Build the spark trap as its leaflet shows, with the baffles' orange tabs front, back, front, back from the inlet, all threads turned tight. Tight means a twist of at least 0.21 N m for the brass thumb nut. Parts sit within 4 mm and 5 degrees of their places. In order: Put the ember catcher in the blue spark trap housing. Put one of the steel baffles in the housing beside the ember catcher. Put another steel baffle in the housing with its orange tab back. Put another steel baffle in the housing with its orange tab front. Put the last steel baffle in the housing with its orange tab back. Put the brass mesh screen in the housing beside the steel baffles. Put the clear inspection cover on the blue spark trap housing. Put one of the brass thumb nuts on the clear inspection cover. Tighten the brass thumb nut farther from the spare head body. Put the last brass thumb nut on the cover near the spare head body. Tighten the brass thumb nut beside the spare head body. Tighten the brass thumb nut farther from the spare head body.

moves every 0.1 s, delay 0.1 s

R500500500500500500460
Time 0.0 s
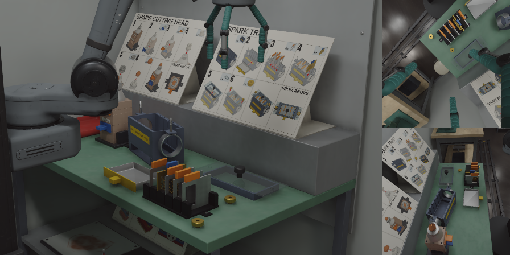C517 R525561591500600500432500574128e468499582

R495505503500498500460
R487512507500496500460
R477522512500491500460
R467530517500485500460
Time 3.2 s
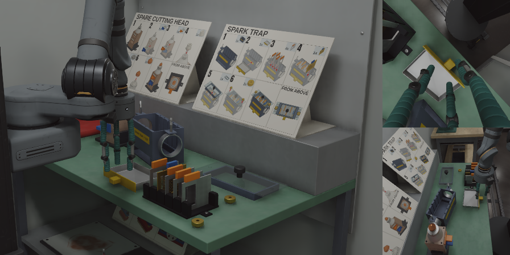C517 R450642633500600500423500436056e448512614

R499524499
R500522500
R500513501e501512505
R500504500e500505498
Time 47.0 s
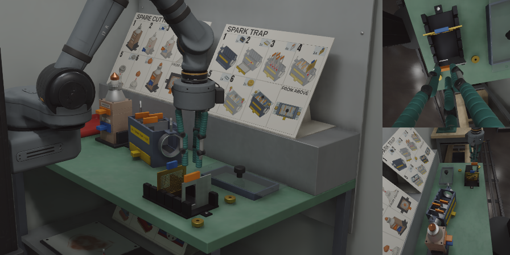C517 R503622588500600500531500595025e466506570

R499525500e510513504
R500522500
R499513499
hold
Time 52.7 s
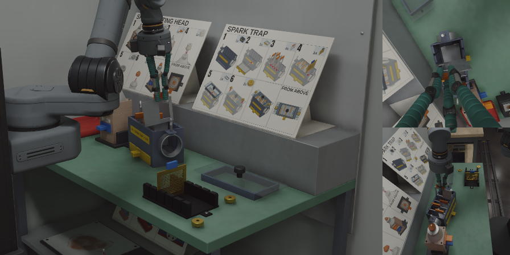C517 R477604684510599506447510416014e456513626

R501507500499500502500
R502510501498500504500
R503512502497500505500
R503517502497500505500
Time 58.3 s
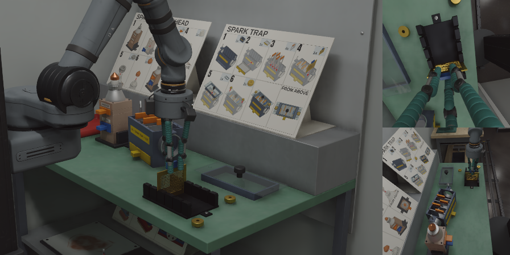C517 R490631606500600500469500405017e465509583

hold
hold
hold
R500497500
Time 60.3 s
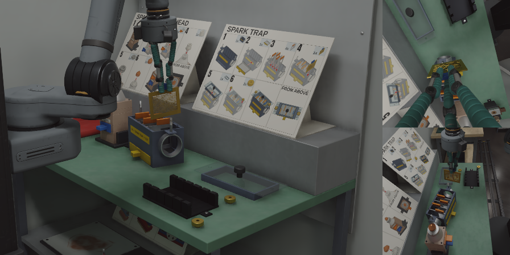C517 R481591665508600503448507415014e456505608

R495511532502502499500
R497517523
R498520513
R499520506
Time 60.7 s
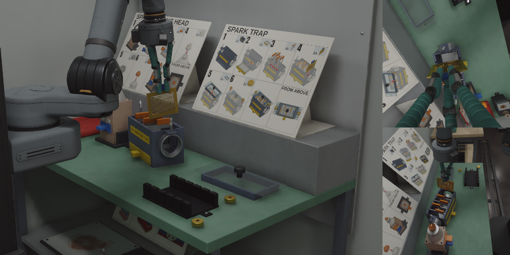C517 R479597676509599504447509416014e456509618

R500513501
hold
R500500499
hold
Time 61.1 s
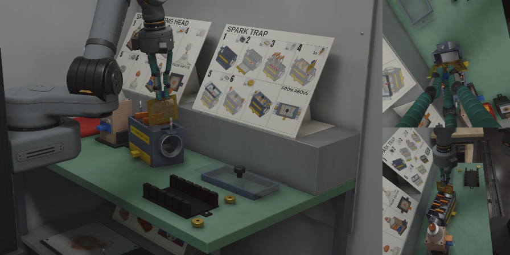C517 R479600677509599505447509416014e457510619

hold
R501501499
R501501498
R501503498501501500500
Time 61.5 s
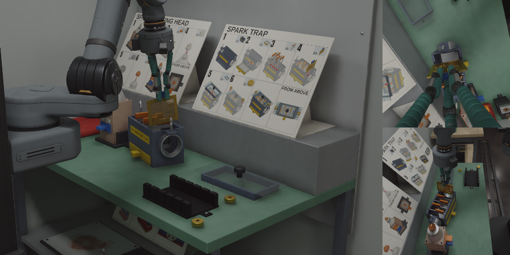C517 R479601676509599505447509416014e457510619

R500505499
R499506499500500500500
R499505500
R498505499
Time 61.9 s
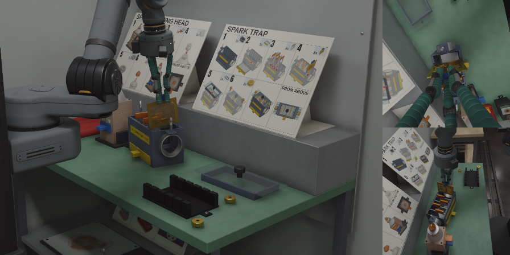C517 R479603676509599505447510416014e457511619

R498506499
R499506499500500501500
R501507500499500503500
R502509501498500505500
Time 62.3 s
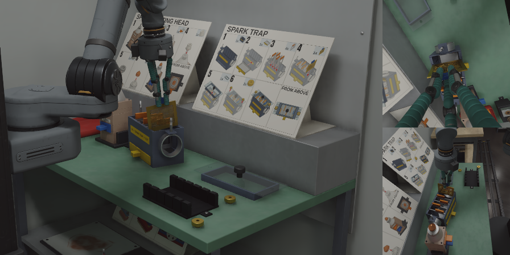C517 R479606676508600505446509416014e457512619

R503512502497500505500
R503517502497500505500
R502521501498500504500
R501522501499500503500
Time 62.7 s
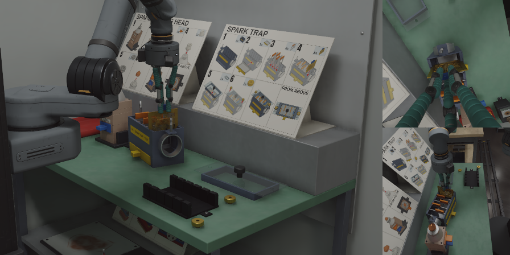C517 R481613677501600501446501416014e462516625

R501522500
R500520500
R500517500e502510503
R500512500e502509503
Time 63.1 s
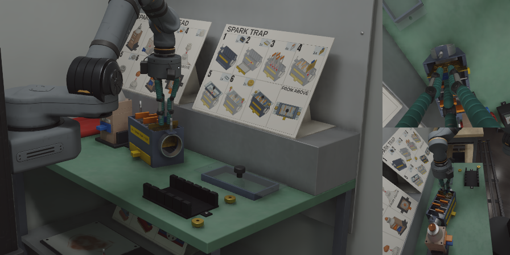C517 R481622677499600501446500416014e463521628

R500508500500500500500e501506502
R500504500
hold
hold
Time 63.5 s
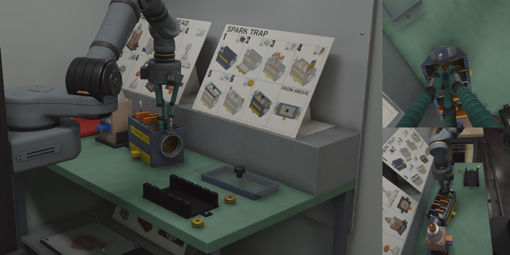C517 R481624677499600501446500416014e463522628

R500500500500500500511
R500500500
hold
hold
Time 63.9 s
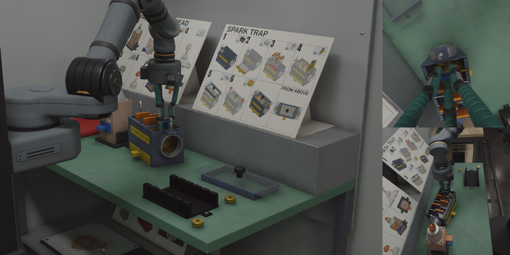C517 R481624677499600501446500416025e463522628

R500498500
R500488500
R500478500
R502471498500501500500
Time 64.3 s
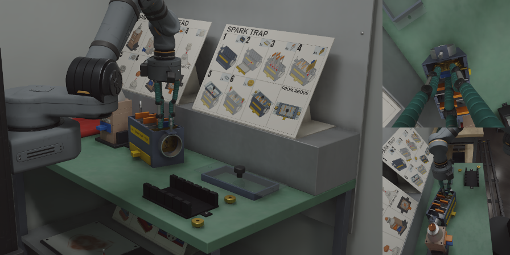C517 R481619677499600501446501416025e463520627

R505470496500503500500
R509475492499505500500
R514482488499507500500
R520490484500510500500
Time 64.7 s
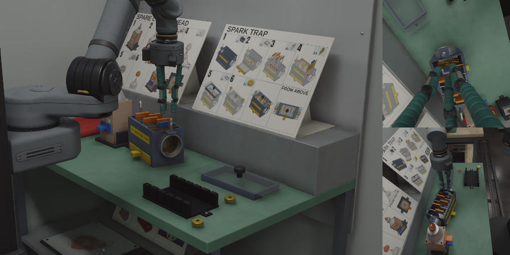C517 R485609674500600501441500420025e463515622

R527497479500513500500
R533505473499518500500
R538512470499523500500
R540516468500527500500
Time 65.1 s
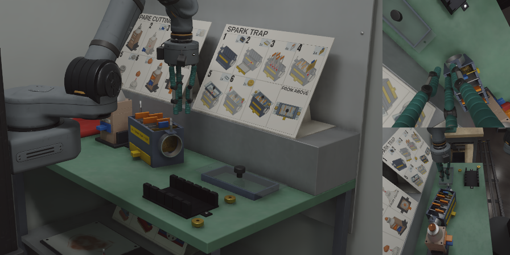C517 R498610663500600500421500438025e470515616

R540518467500528500500
R541518466500528500500e524513484
R541519467500528500500e524514484
R541520466500527499500e524514485
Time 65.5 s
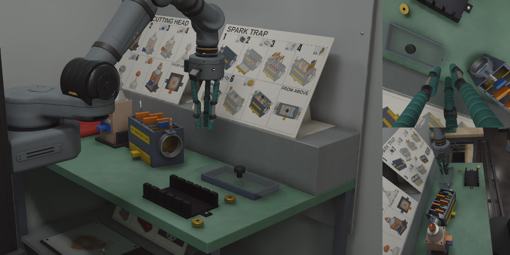C517 R516618648499600500403499476025e480520609

R541520467499524499500e524516486
R539520469500518499500
R534521472500513499500
R525518480500507499500
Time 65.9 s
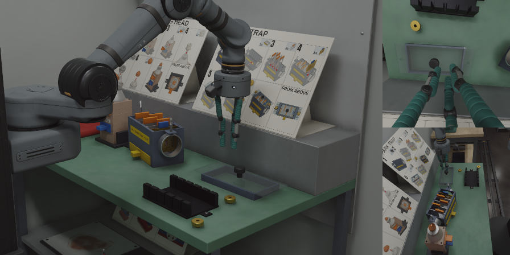C517 R532627634499600500400499505025e490527603

R515515489
R506508496
hold
hold
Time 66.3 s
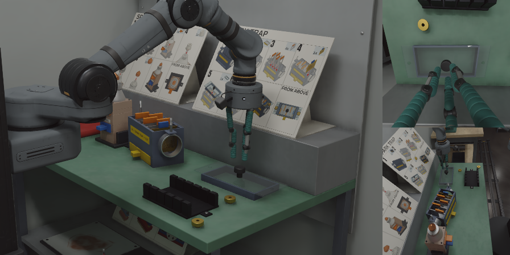C517 R536631631500600500400500507025e493530602

R500500500
R500501500500500500521
R500504500
R499509500
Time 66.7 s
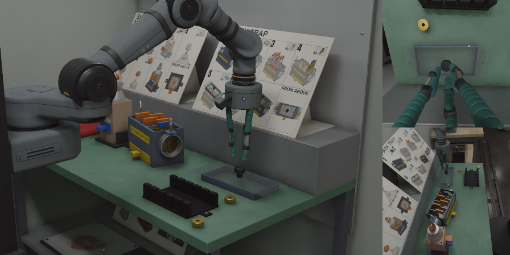C517 R536632631500600500400500507030e493530602

R499516500
R499522500
R500522500
R500519500
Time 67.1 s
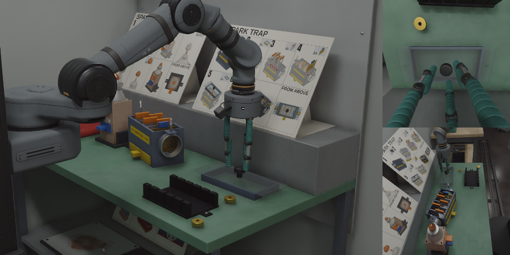C517 R536640631499600500400499507046e495534603

R500510500
R500503500
hold
hold
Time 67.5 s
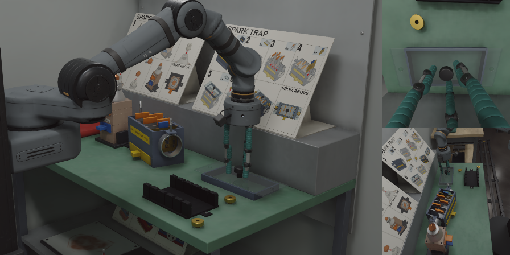C517 R536643631500600500400500507046e496536604

R500500500500500500460
R500500500500500500460
R500500500500500500460
R500500500500500500460
R500500500500500500466
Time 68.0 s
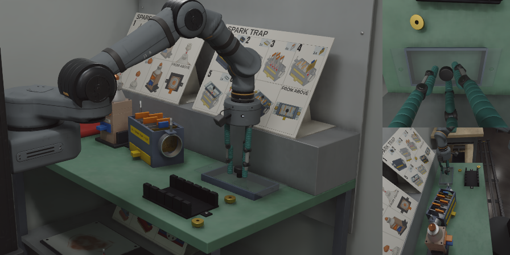C517 R536643631500600500400500507031e496536604

hold
hold
hold
R500494500
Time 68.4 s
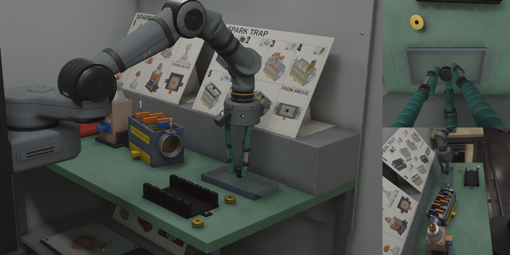C517 R536643631500600500400500507030e496536604

R500482500
R500468501
R498457502
R494455505
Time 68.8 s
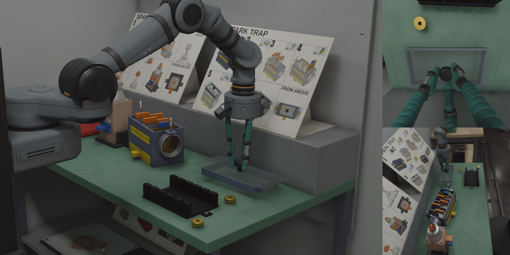C517 R536634631500600500400500507030e493529602

R490457510500501500500
R484461516500503500500
R478463521499504500500
R472466526499504500500e480487509
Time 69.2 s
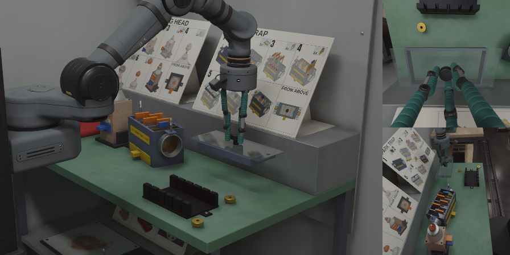C517 R531616636500600500400500510030e485520604

R466468533500505500500e479488513
R463473535500505501500
R461477537500505501500
R460481539500506500500
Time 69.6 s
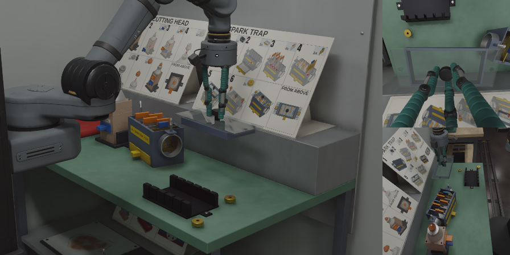C517 R516603650500600500401500517030e476515610

R459483539500506500500
R458485539501505501500
R459487540501505500500
R459490540500505500500
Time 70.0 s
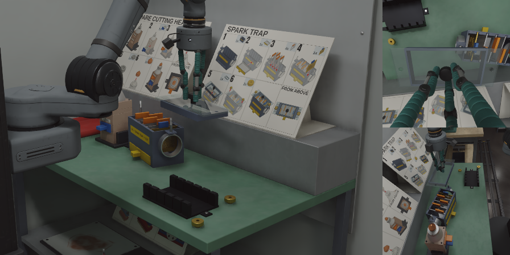C517 R498596668499600500403499526030e467512619

R458493540500505500500
R461499537501504500500e485508525
R466504532501503500500e487510523
R473511525501502501500
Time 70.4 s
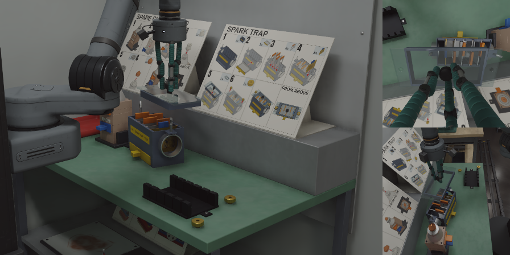C517 R481595685500600500406500533030e460515631

R479518520
R487521513
R493522506500500500500
R497516502
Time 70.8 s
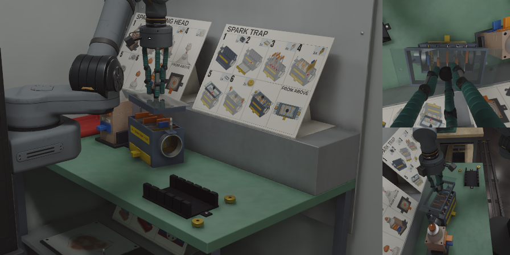C517 R473603692499600500406499534030e458519637

hold
R500500499
hold
hold
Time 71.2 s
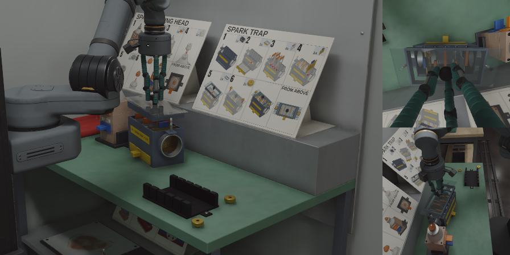C517 R473606693499600500406499534030e458520637

R500499499
R501500498
R501501498501499500500
R500502499
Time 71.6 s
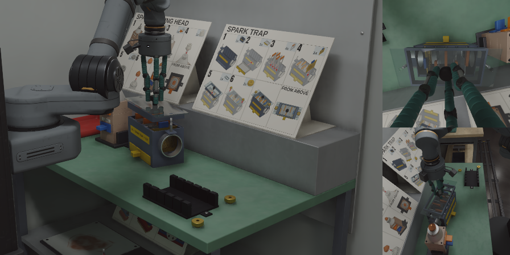C517 R473607692499600501406499534030e458520636

R500503499500500500500
R500505499
R500505500
R500504500
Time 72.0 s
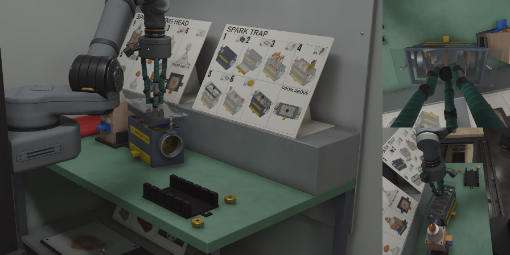C517 R473609692499600501406499534030e459520636

R500504499
R499504499
R499504500
R500504500
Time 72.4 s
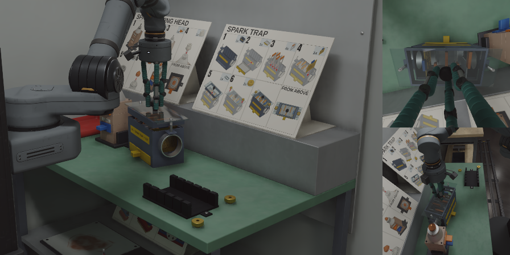C517 R473611692499600501406499534030e459521637

R500505500
R500504500
R500503500
R500502499
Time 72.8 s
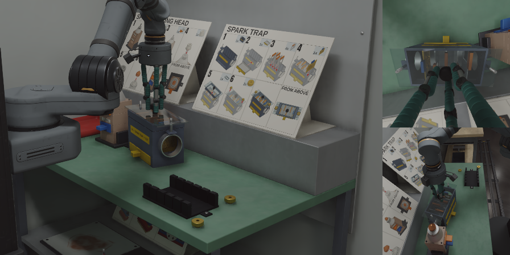C517 R473614692499600501406499534030e459522637

hold
R500499500
hold
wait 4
R500500499500500500513
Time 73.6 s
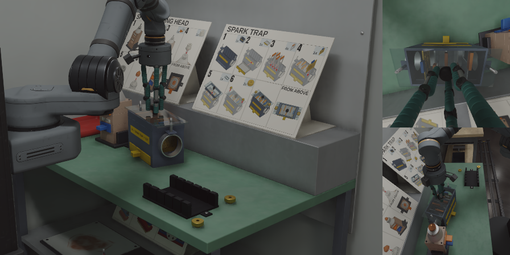C517 R473614692499600501406499534030e459522637

hold
hold
R500500500
hold
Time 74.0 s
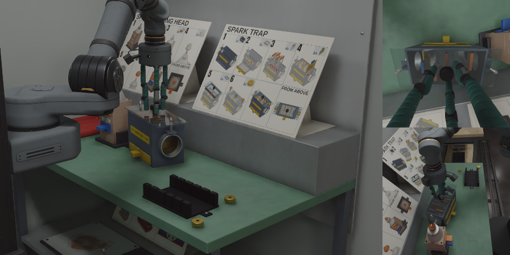C517 R473614692499600501406499534043e459522637

hold
R500495500
R500484500
R501474499
R501469497
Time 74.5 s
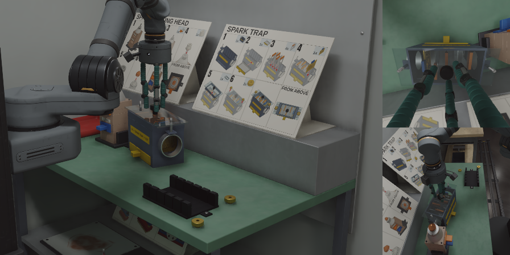C517 R473609692499600501406499534043e459519636

R504471493
R508478487
R513488479
R518497471
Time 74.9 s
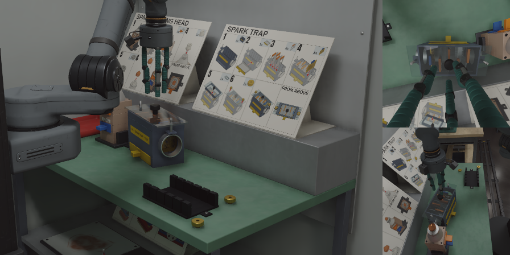C517 R476598688500600501406499534043e459514630

R523506463
R527515455499499500500
R530522450
R531524449500499501500
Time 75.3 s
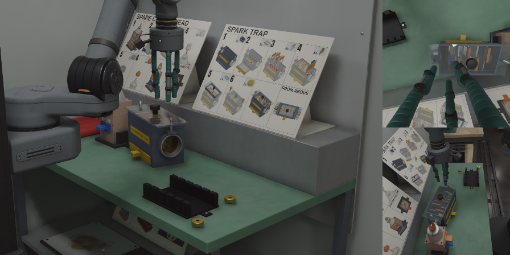C517 R486602670500600500406500533043e464512617

R531525449
R530525449500499500500e514504470
R531526448e515506471
R531525448e516507473
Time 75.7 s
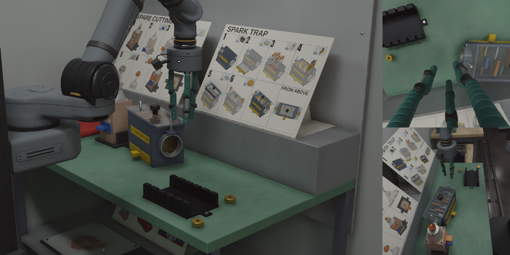C517 R499614648499600501405499531043e470513603

R531525450500499500500e517509474
R531526450e519510476
R531525449499499499500
R531525449
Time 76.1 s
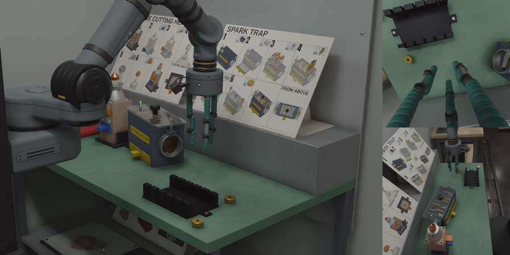C517 R513625626499600501405499530043e478517593

R530526452
R527526456
R521524465
R514519478
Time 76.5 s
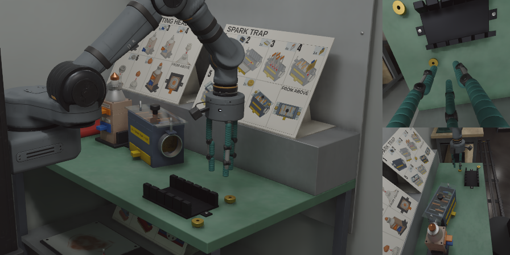C517 R525636606499600500405499530043e487524584

R508513489
R503506496
hold
hold
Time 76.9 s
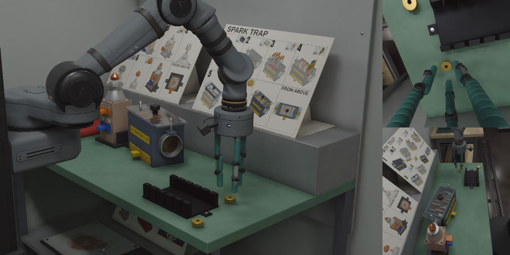C517 R528641601500600500405500530043e490526583

hold
R500510501
R499520500
R499524500
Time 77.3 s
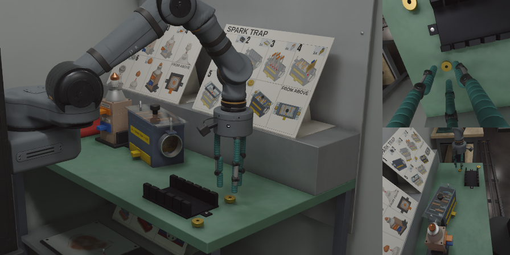C517 R527644601500600500405500530043e491528584

R500520500
R500512500501500500500
hold
hold
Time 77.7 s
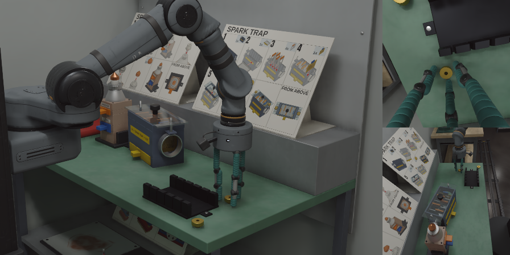C517 R527651601500600500405500530043e493532585

hold
R500500500500499500460
R500500500500500500460
R500500500500500500460
